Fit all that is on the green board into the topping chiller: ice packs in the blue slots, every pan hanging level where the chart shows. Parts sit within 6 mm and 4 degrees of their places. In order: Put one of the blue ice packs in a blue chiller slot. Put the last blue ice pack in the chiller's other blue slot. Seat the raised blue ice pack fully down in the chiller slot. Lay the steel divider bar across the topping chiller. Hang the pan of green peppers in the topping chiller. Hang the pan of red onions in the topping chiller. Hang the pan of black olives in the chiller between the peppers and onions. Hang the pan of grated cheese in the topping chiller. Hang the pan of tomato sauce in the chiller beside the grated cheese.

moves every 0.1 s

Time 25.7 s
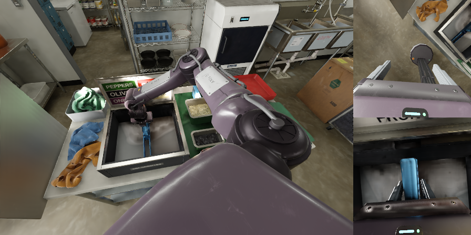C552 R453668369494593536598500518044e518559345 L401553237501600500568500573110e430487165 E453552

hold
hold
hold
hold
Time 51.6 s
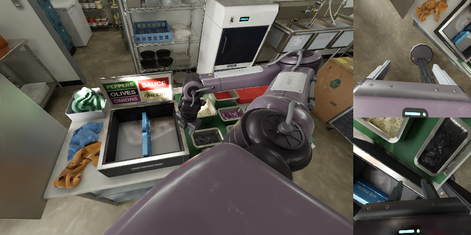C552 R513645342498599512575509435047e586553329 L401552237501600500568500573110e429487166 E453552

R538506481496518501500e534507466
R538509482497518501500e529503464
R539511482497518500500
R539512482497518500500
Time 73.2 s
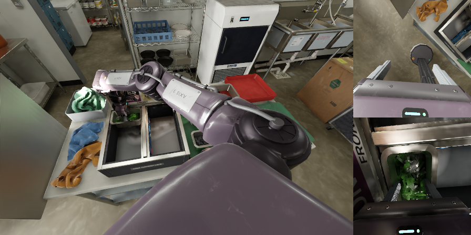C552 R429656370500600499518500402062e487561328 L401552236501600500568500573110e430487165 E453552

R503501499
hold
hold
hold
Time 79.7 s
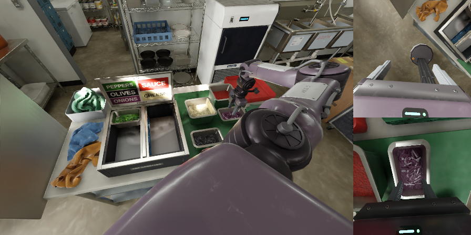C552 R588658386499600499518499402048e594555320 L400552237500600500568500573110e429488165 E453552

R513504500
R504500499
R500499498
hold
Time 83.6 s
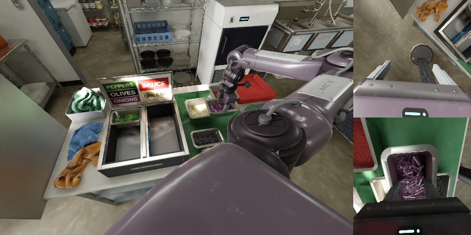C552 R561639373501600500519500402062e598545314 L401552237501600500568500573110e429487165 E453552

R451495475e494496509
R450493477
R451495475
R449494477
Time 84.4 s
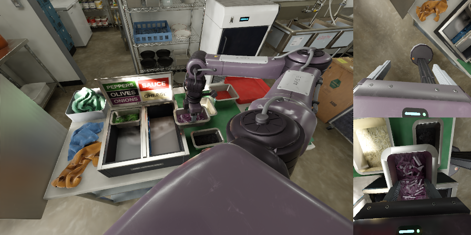C552 R518636354501600500518500402062e586551329 L401553237500600500568500573110e429488165 E453552

R479497489
R486498491
R487498492
R487497493e488498509 Le499501502
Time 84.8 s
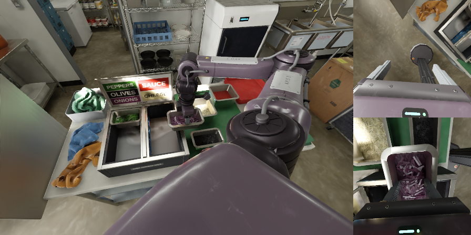C552 R511636351501600500518500402062e581554334 L401553237500600500568500573110e429488165 E453552

R486497493
R480496490
R468496484
R456497478e459497523
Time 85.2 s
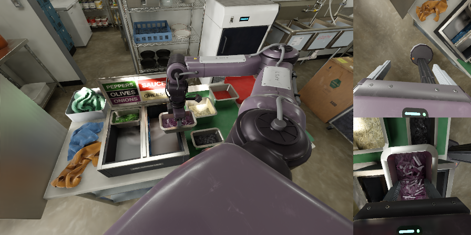C552 R499635346501600500518500402062e572553339 L401552237500600500568500573110e429488165 E453552

R449496476e450490522 Le498500502
R449496476e447484519
R450497476e445480514
R451497476e441476508
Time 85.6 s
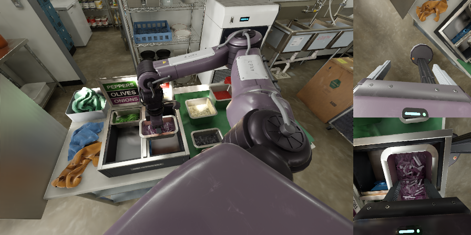C552 R477634336501600500518500402062e550546347 L401553237501600500568500573110e429488165 E453552

R452497477e441476502
R452497477e442484497
R451498477e442488492
R451500477e444490488
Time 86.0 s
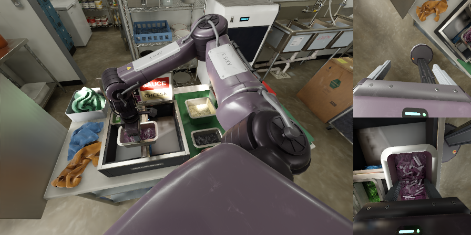C552 R455634326501600500518500402062e524538346 L401552237500600500568500573110e429488165 E453552

R452503477e447497485
R457510478e452507484
R469523485e464515487
R484533492
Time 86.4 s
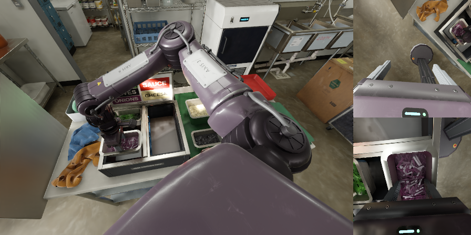C552 R440640319501600500518500402062e504540340 L401553237501600500568500573110e430488165 E453552

R496531497
R501523500
R503511501e500512501
hold
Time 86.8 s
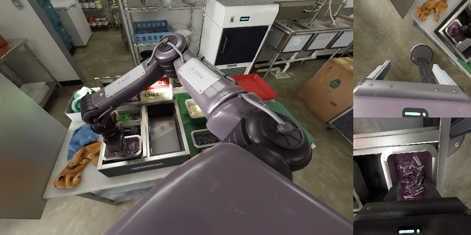C552 R438650318501600500518500402062e500546339 L401551237501600500568500573110e430487165 E453552

hold
hold
hold
R501505497
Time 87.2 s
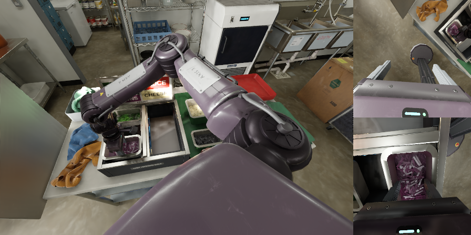C552 R438650318500600500518500402062e500547339 L401551237501600500568500573110e430487166 E453552

R502511495
R502512496
R501509499
R502507499
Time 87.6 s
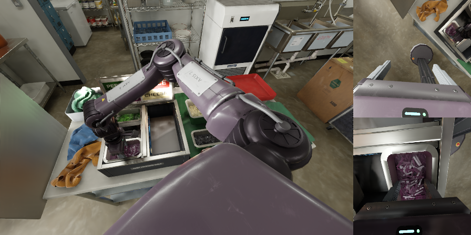C552 R438656317501600500518500402062e499550338 L401551237501600500568500573110e430487165 E453552

R502505498
hold
R501501499
hold
hold
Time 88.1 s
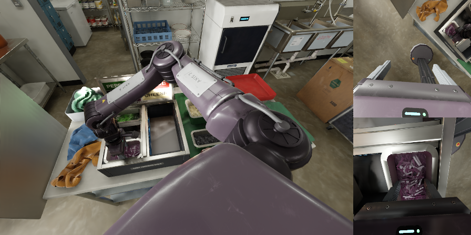C552 R438657317501600500518500402062e498551338 L401551237501600500568500573110e430487166 E453552

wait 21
R501500499500500500490
R501499499500500500490
R501498499500500500490
hold
R502498500500500500490
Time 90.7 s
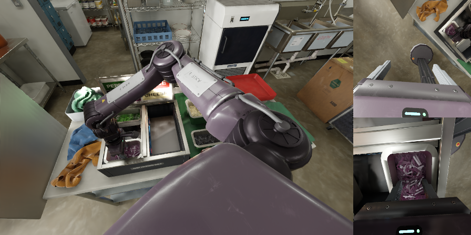C552 R438656317501600500518500402050e499551338 L401551237501600500568500573110e430487166 E453552

R502498500500500500496
R502496500
R502493500
R503486500
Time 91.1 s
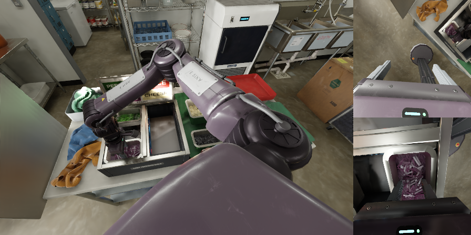C552 R438654317501600500518500402048e499550339 L401551237501600500568500573110e430487166 E453552

R508480501
R523475505e521483510
R538475509e535481515
R548484511
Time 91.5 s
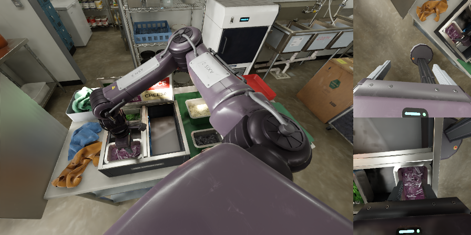C552 R450645320500600500518500402048e510544343 L401553237501600500568499573110e430488165 E453552

R553494512
R554498514
R554499514500500500500
R553500513e555499503
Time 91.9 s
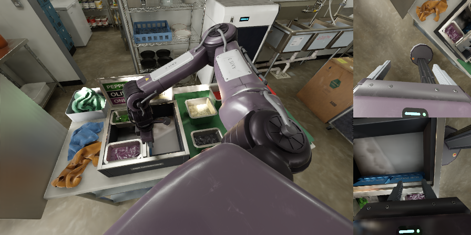C552 R473644326500600500518500402048e533543348 L401552237501600500568500573110e429488165 E453552

R553501512e555500498
R553502512
R553502512
R553501513
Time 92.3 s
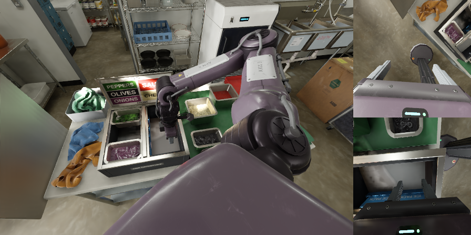C552 R496645332500600500518500402048e559546345 L401552237501600500568500573110e429488165 E453552

R553502512
R552504511501500500500
R552507510
R552512510500500500500e545513461
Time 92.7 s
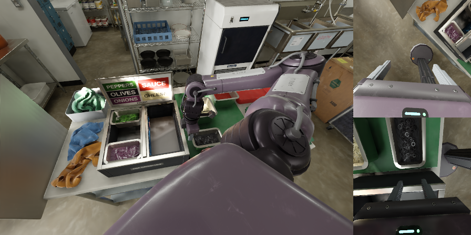C552 R519648337499600500518500402048e586554330 L401552237501600500568500573110e428488165 E453552

R550517510e536504463
R547521510
R542521509
R534518506
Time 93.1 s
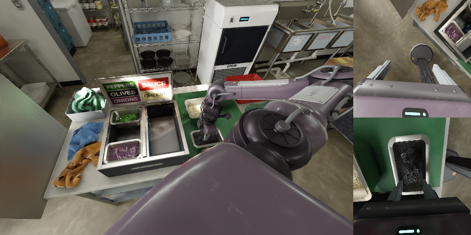C552 R539657342500600500518500402048e599555315 L401552237501600500568500573110e428488166 E453552

R525514504
R514507501
R504501499
hold
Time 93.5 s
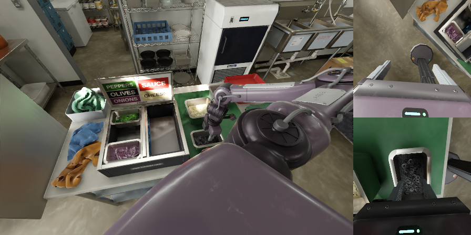C552 R544660343500600500518500402048e601554311 L401552237500600500568500573110e428488166 E453552

hold
hold
hold
R499510499
R499521499
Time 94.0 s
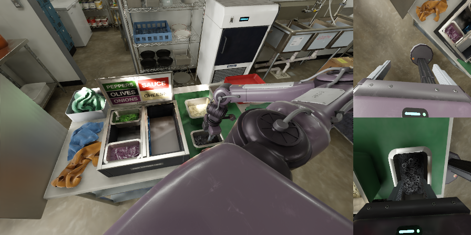C552 R544660343499600500518500402048e600554312 L401552237500600500568500573110e428488166 E453552

R499521499
R499516499501500499528e490496516
R500509498e492496511
R500504498500500500500
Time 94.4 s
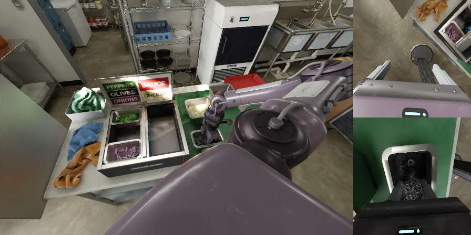C552 R544669342501600500518500402048e596553318 L401552237500600500568500573110e428488166 E453552

hold
hold
hold
hold
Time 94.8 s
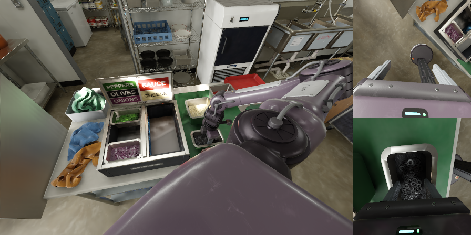C552 R544670343501600500518500402062e596553319 L401552237500600500568500573110e428488166 E453552

hold
hold
hold
R499488499
R498475499
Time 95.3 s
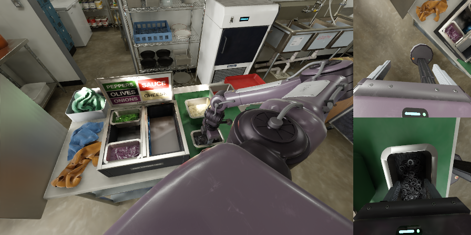C552 R544668342501600500518500402062e597553317 L401552237500600500568500573110e428488166 E453552

R494461499
R490453497
R486450497
R482451499
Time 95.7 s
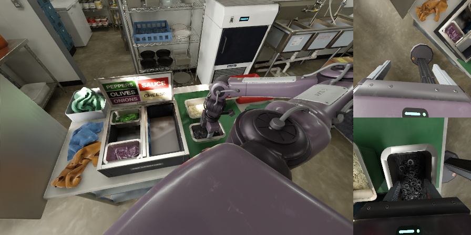C552 R539649342500600500518500402062e600552312 L401552237500600500568500573110e428488166 E453552

R472458500e489493517 Le498500502
R461468500e478492530
R453482499
R448491499
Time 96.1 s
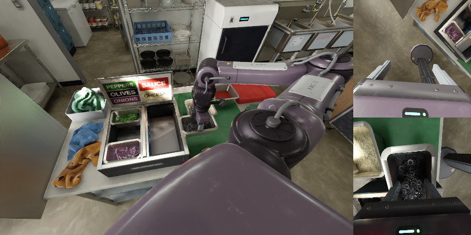C552 R526636343500600500518500402062e592551324 L401552237500600500568500573110e428488166 E453552

R448496499500500501500
R450496498e456502534 Le499500501
R451496498e451496531 Le503498501
R449495499e448491527
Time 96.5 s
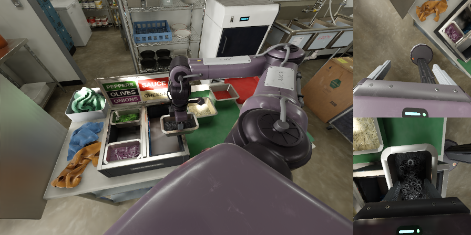C552 R501634343500600500518500402062e573551339 L401552237500600500568500573110e429488165 E453552

R448497498e445486523
R448497499e442480517
R448497499e441476511
R448497499e443479506
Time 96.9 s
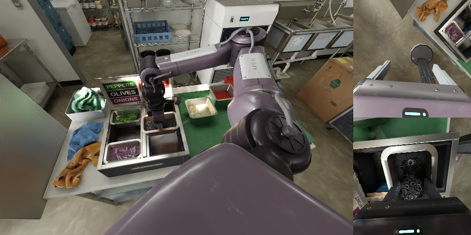C552 R478633343500600500518500402062e548543347 L401552237501600500568500573110e430487165 E453552

R448497499e445487502
R449498498e444488497
R449498498e446490493
R449498500e446496489
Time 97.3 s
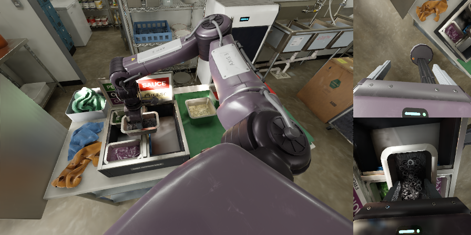C552 R455634343500600500518500402062e524538346 L401552237500600500568500573110e430488165 E453552

R451503499
R453509499
R467522499
R483532499
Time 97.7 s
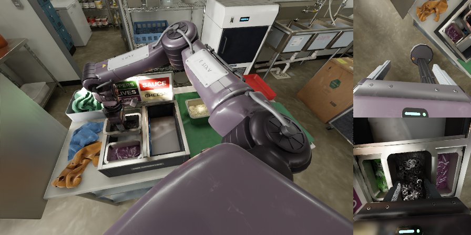C552 R435639343500600500518500402062e505542340 L401552237501600500568500573110e431487165 E453552

R496532500
R501523501
R503512500
hold
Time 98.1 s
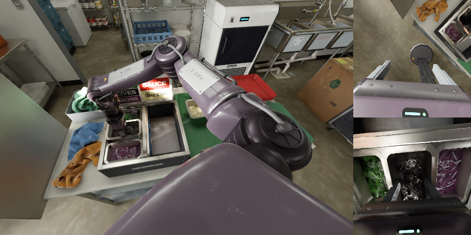C552 R433650343500600500518500402062e501548339 L401552236500600500568500573110e430488165 E453552

hold
hold
hold
R500505500500500499500
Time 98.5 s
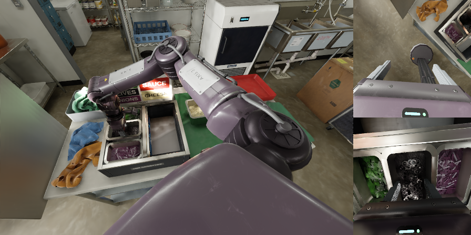C552 R433650343500600500518500402062e501548339 L401552237501600500568500573110e430488165 E453552

R500511501
R501512500
R501509500
R501507499
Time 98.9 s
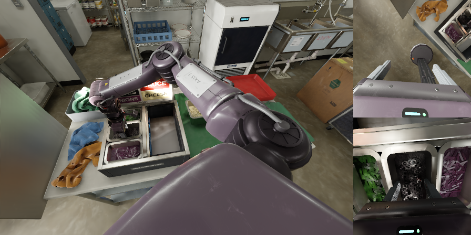C552 R433656343501600500518500402062e499552338 L401552237501600500568500573110e430487165 E453552

R502505499
hold
hold
R502500500
hold
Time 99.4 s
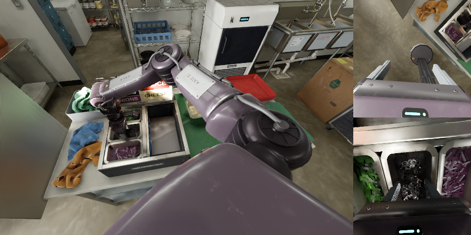C552 R433657344501600500518500402062e498553338 L401552237501600500568500573110e430488165 E453552

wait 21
R502499500500500500486
R502498500
hold
R501498499
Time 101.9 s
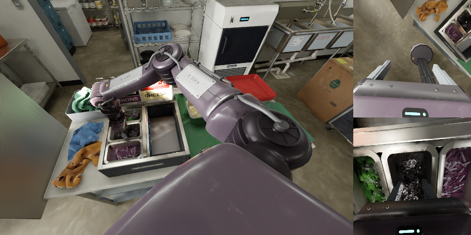C552 R433657344501600500518500402048e499552338 L401552237501600500568500573110e430487165 E453552

hold
R501497499
R501495499
R501493499
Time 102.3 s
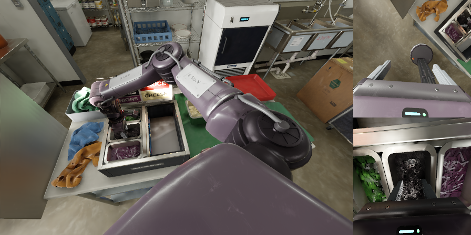C552 R433656344501600500518500402048e499552338 L401552237501600500568500573110e430488165 E453552

R503489501
R507484504
R516478511
R526474519500500500540
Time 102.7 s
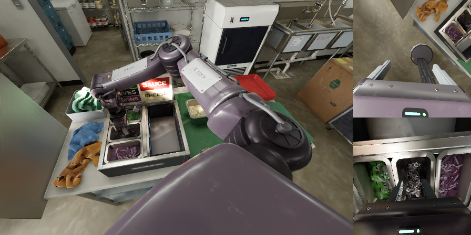C552 R438648347501600501518500402048e503548341 L401552237501600500568499573110e431488165 E453552

R534480524499499500500
R538489527
R537494527500499500500
R533495525e525494506
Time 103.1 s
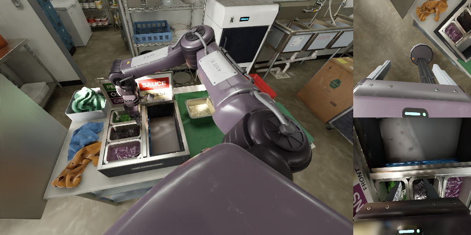C552 R452643359500600500520500402064e518544346 L401552237501600500568500573110e430488165 E453552

R527495519500499500500e520495504
R520496514e513496502
R511498507e506500501
Re500500500
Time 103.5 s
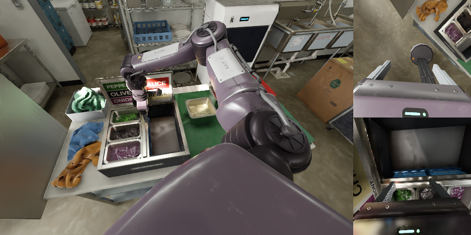C552 R460642364500600500520500402088e525542347 L401552237501600500568500573110e430487165 E453552

hold
hold
hold
B496494500
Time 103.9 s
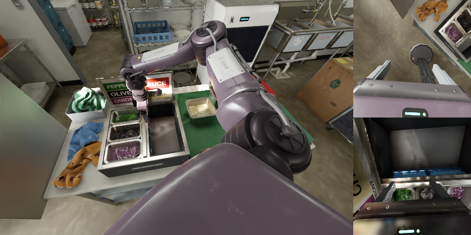C552 R460642364500600500520500402088e525542347 L401552237501600500568500573110e430487165 E453552

B489484499
B482473497
B476463496
B470456496
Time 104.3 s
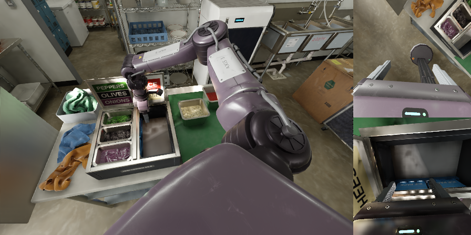C552 R461642365501600500520500402088e525542347 L403553237501600500568499573110e430487165 E453552

B467451496
B466450495
B467451495
B470455496
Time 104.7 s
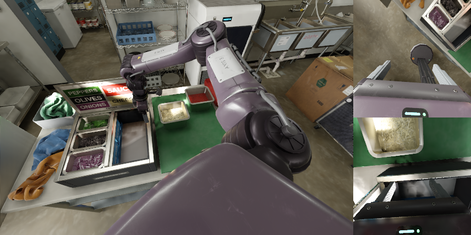C552 R459642364500600500520500402088e521542346 L401552237500600500568500573110e426488164 E453552

B474460497
B479468497
B485479498
B493490499
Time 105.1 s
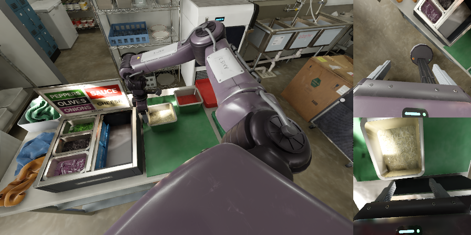C552 R458642364500600500520500402088e521542346 L400552236500600500568500573110e427487164 E453552

hold
hold
hold
hold
